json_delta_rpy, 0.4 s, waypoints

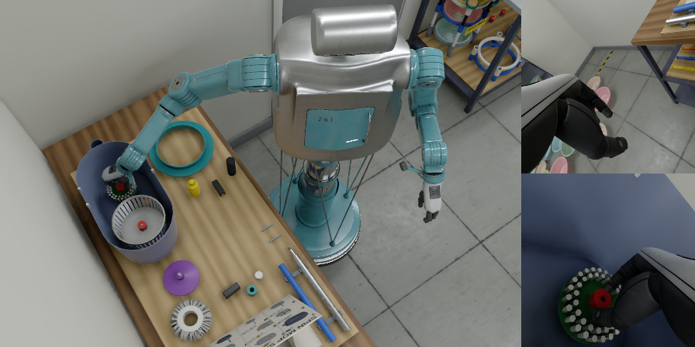R 125 -749 70, 1 6 -100, -13 -99 -6, 13, tips 13 26 124, 15 66 125, 7 44 68. L 319 280 188, 0 0 -100, -99 -13 0, 22, tips 15 -21 124, 15 -72 125, 6 -43 74. Base. Camera 979 -244 1775, -46 0 -89, 3 100 -2

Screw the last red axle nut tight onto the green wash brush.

{"right": {"position": {"x": 0.1, "y": -0.9, "z": 0.7}, "rotation": {"roll": -0.4, "pitch": 0.3, "yaw": -46.2}, "grip": 0.00, "thumb": {"thumb_x": 4.0, "thumb_y": 12.5, "thumb_z": -3.0}, "index": {"index_x": 1.8, "index_y": -12.9, "index_z": -3.5}, "middle": {"middle_x": 0.0, "middle_y": 0.1, "middle_z": -4.4}}, "left": {"position": {"x": 0.2, "y": -0.3, "z": -0.1}, "thumb": {"thumb_x": -0.2, "thumb_y": 0.3, "thumb_z": 0.0}, "index": {"index_x": -0.2, "index_y": -0.2, "index_z": 0.0}, "middle": {"middle_x": 0.0, "middle_y": 0.3, "middle_z": -0.1}}}
